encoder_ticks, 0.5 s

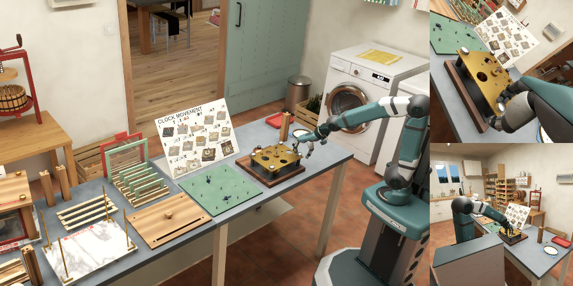R joints 65 -5 131 16 0, 260 -387 110, 0 -1 -100, 43 -90 1, 38, tips 16 24 124, 22 71 125, 5 82 127. Torso joints 471. Base. Camera 1505 778 1186, -45 -72 -53, -86 52 3
2786,1995,3535,2234,2047,38,16,24,124,22,71,125,5,82,127,471,0,0,2048

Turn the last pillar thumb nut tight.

2827,2061,3466,2243,2048,30,16,24,124,21,69,125,4,69,125,471,0,0,2047
